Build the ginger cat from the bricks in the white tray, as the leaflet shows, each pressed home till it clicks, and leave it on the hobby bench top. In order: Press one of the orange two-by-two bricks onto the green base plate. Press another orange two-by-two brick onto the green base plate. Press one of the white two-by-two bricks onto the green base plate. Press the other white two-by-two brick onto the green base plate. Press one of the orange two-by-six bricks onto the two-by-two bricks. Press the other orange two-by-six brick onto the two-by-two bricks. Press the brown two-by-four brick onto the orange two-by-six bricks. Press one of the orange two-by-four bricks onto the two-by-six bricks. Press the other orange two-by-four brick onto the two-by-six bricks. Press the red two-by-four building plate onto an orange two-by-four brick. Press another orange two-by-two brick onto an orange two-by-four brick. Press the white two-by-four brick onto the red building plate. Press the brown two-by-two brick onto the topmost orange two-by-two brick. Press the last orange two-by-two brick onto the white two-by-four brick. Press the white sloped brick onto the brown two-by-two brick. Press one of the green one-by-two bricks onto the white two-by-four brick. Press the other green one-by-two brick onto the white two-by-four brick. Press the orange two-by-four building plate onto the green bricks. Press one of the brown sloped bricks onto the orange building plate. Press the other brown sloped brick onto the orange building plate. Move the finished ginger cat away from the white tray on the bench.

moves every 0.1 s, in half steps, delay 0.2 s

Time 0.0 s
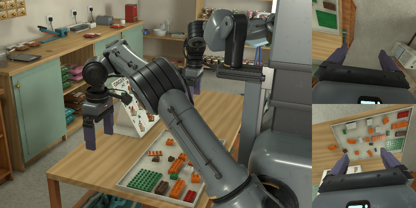C523 R539638593500600500462500408094e606560557 L459632491500600500462500408094e501565425

hold
R500496500 L500496500
R500486500e500486500 L500486500e500486500
R500472500e500470500 L500472500e498470499
R499460502e500460500 L499458502e500460500
R500450500e499456497 L500450500e505458504
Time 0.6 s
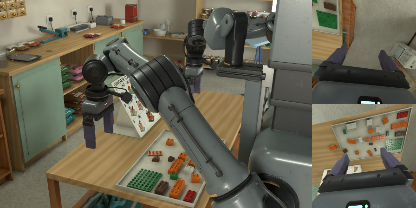C523 R539634593500600500462500408094e606557557 L459629491500600500462500408094e501561425

R500450500e499456497 L500450500e505458504
R500454500e499456497 L500456500e504458501
R500460500e500458500 L500460500e502458501
R500462500e500460500 L500460500e500458500
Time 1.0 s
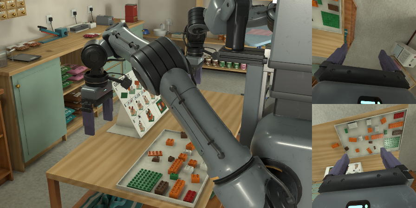C523 R539624593500600500462500408094e605547556 L459618491500600500462500408094e502552426

R500462500e499460502 L500462500e498460499
R500460500e500460500 L500460500e498460499
R500460500e500460500 L500460500e500460500
R500460500e500460500 L500460500e500460500
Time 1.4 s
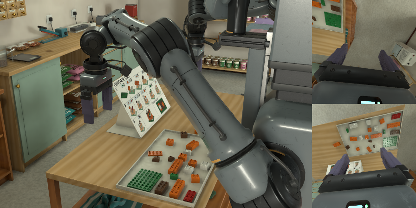C523 R539614593500600500462500408094e605538556 L459608491500600500462500408094e502543426

R500460500e500460500 L500460500e500460500
R500466500e501462503 L500466500e496462499
R500478500e502470507 L500478500e491468495
hold
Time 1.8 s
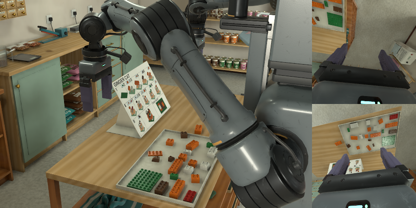C523 R539606593500600500462500408094e605529556 L459600491500600500462500408094e502534425

hold
hold
R500496500
hold
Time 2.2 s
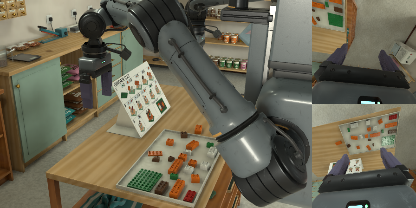C523 R539605593500600500462500408094e606528557 L459600491500600500462500408094e501532425

B500499499
B503492495
B507479489
B511465482
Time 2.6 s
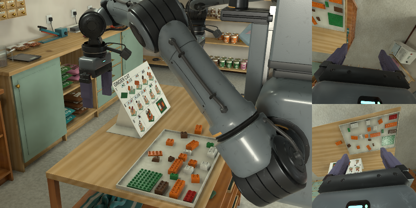C523 R540605594500600500461500408094e606527558 L460600493500600500461500408094e501532427

R501498503 B514455476
B516448472
B517444470
B517445471
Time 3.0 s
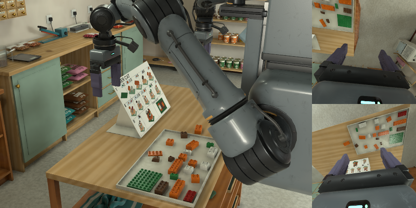C523 R553605617500600500455500411094e617528575 L466599520500600500455500411094e502532452

B515451473
B512459478
B509470484
B505483491
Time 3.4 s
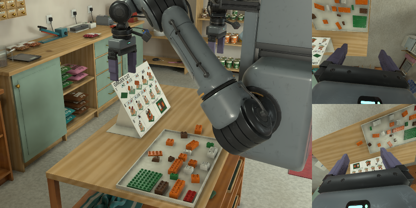C523 R570605642500600500448500415094e631528595 L475599553500600500448500415094e506532482

hold
hold
hold
hold
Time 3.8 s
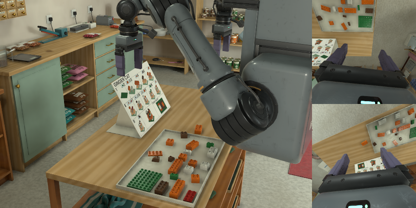C523 R574605646500600500446500416094e633528599 L478599559500600500446500416094e508532487

hold
R513514498500500500460 L498496489
R529532497500498500460 L496492477
R550560494500498500460 L493486458
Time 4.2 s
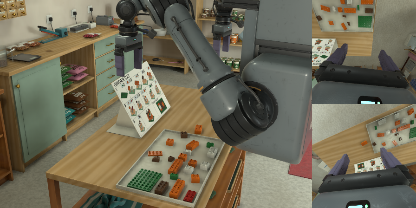C523 R576607646500600500447500415094e635528599 L477599557500600500446500416094e507532486

R570584492500498500500 L490480439
R581602488500496500460 L485474420
R581608488500494500500e572554506 L483472410e491464413
R573606488e557544500 L484470406e505460412
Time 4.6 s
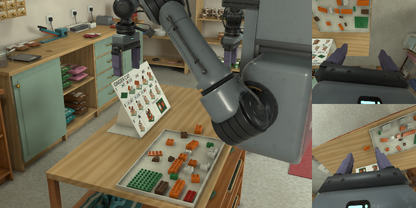C523 R590624644500600500448500414051e650539602 L475595545500600500446500416094e502527473

R567602487500496498500 L484468406e505468414
R559596488500494498500 L484468406e504476417
R551592488 L482470406e507480422
R541588489500496500500 L484470406e513484425
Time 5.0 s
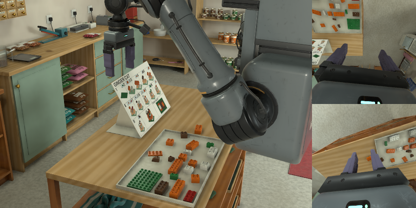C523 R604647642500600500452500412040e660547602 L471588524500600500446500416094e502519453

R531584487500496500500 L484470406e516486432
R524578490502496500500 L484474416e518490442
R516574491502496500500 L488478431
R506568489500496500500 L492484452
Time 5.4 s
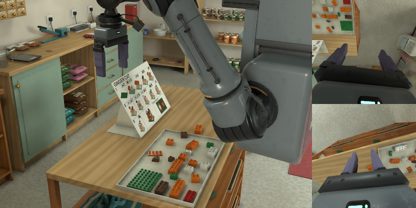C523 R612666639500600500454500411040e662553604 L468582504500600500446500416094e505517437

R496564487500496500500 L495490473
R488560488500496500500 L496496487
R480556488500496500500
R471552489500494500500
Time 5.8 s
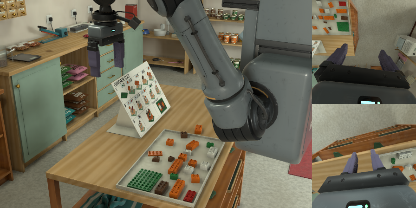C523 R611680636500600499457499410040e661562610 L466579497500600500446500416094e507516432

R461548489
R453542488502496500500
R445538489502496500500
R435532489500496500500
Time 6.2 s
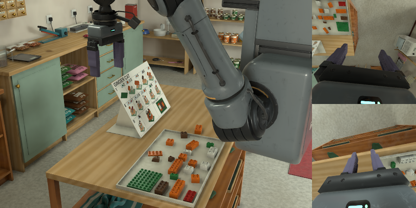C523 R603691634500600500461500408040e658575615 L466579497500600500446500416094e507516433

R427526487500496500500
R417516488500494500500
R409506488
R400502489500496500500e427600514
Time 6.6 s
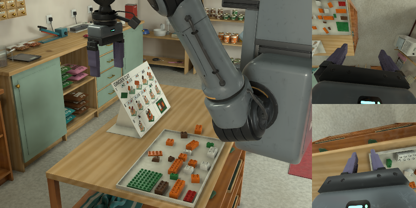C523 R587697631500600500464499407040e653597620 L466579497500600500446500416094e507516433

R394502490500496498500e410576517
R392502492502496500500e399544519
R394502490502496500500e399516519
R388500491500496500500e387502517
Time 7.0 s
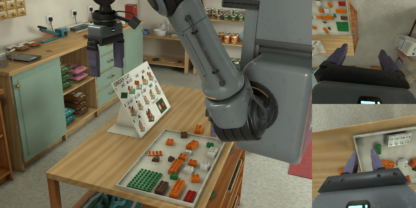C523 R564697629500600500467500406040e634614623 L466579497500600500446500416094e507516433

R370500490500496500500e370498510
R362500488500496500500e362486503
R366500489500496500500e363472493
R392498493e389468487
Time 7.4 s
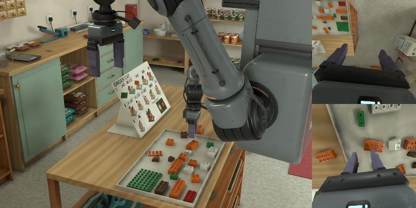C523 R537698626500600499470499405040e606613625 L466579497500600500446500416094e507516433

R424498495502498500500e421470486
R462500497e459484491
R484500499e487496496
Re500496500
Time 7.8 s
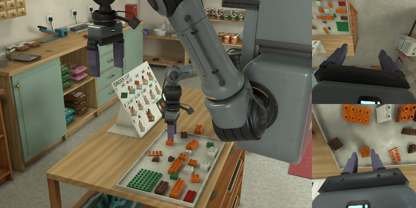C523 R519697625501600500471500404040e588607623 L466579497500600500446500416094e507516433

hold
hold
hold
hold
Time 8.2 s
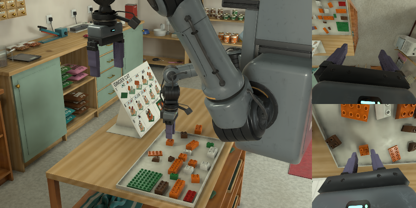C523 R519698626500600500471500404040e587607623 L466579497500600500446500416094e507516433

hold
R498508500
R498518500
R500530498e494500497
R500536500e490500496
R500530502
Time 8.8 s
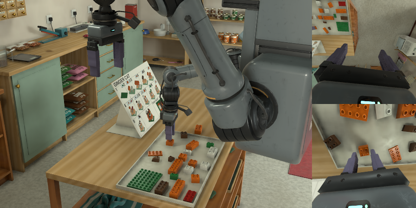C523 R518700625500600500471500404040e586607622 L466579497500600500446500416094e507516433

R500520500
R500510500
hold
hold
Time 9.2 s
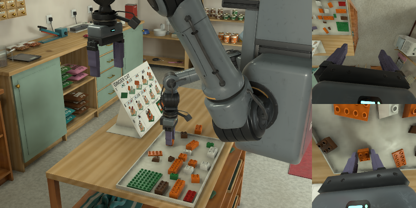C523 R518706625500600500471500404040e585609621 L466579497500600500446500416094e507516433

R500500500500500502460
hold
hold
hold
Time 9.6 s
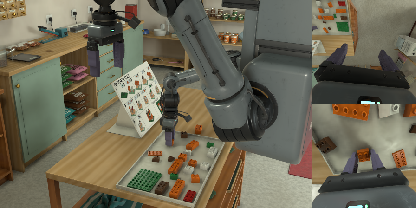C523 R518706625500600500471500404040e586609622 L466579497500600500446500416094e507516433

hold
hold
hold
hold
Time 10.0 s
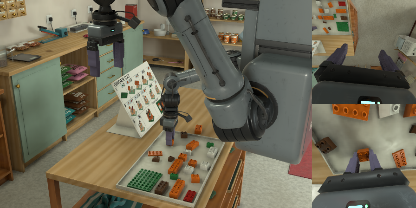C523 R518706625500600500471500404030e586609622 L466579497500600500446500416094e507516433

R499484496500498500500
R496468487500494500500
R486456463500482500500
R479456435500468498500e478468496
R469472409500454498500e459466489
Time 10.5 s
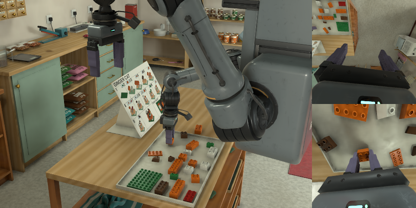C523 R518702623499600500475500403030e586606622 L466579497500600500446500416094e507516433

R464490392500446500500e448482481 L500500500
R464500380498442500500e440482473
R462498382498442500500e429486463
R461498382500440500500e432496458
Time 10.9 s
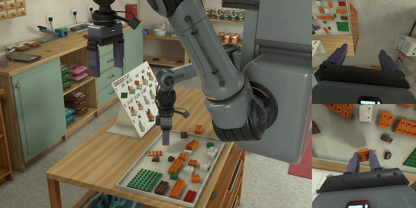C523 R511697602500600500511500401030e574601618 L466579497500600500446500416094e507516433

R462500380500440500500e428498449
R463502382500442500500e427500443
R461500384500442500500e430498437
R461500382500442500500e431498429
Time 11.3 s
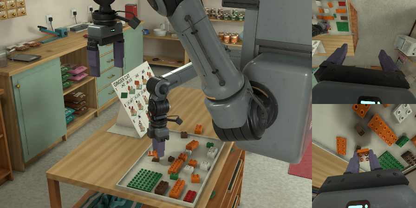C523 R502697576500600500554500416030e559600607 L466579497500600500446500416094e507516432

R463500386500444500500e438496426
R470508405498452500500
R478518429498464500500
R487524459500480502500
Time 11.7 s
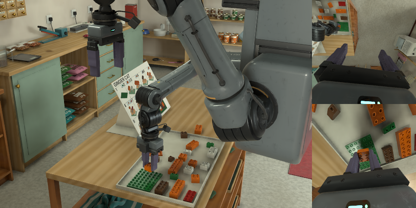C523 R494697550500600500585500447030e545600591 L466579497500600500446500416094e507516433

R495522483500492502500
R499512496
R498504500500500500500
hold
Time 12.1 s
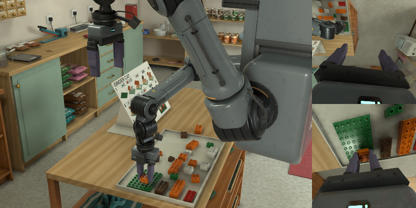C523 R491702542500600499591500459030e542602586 L466579497500600500446500416094e507516433

hold
R502500500
hold
hold
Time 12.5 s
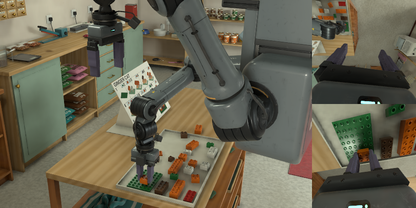C523 R491702543500600500591500459030e542602586 L466579497500600500446500416094e507516433

hold
R500502498
R500506498
R500508498
R500508498
R500506500
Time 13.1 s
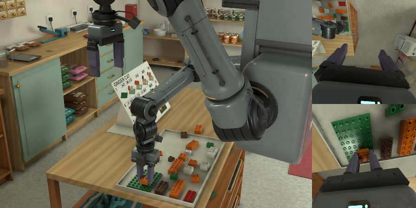C523 R491703542500600500591500459030e542603586 L466579497500600500446500416094e507516433

R500506500
R500508500
R500510500
R500512500
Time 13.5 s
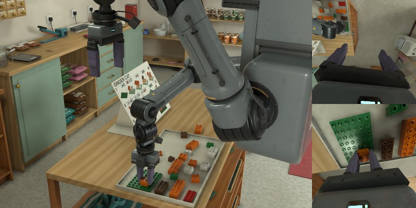C523 R491704542500600500591500459030e542604586 L466579497500600500446500416094e507516433

R500516500
R500520500
R500522500
hold
R502524500
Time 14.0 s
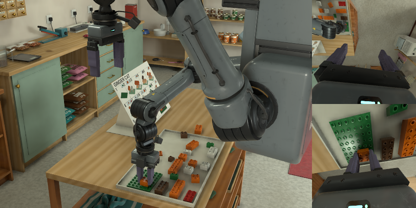C523 R491704542500600499591500459030e542604586 L466579497500600500446500416094e507516432

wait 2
R502512500
R502504500
R500496500
R500492500
R500492500
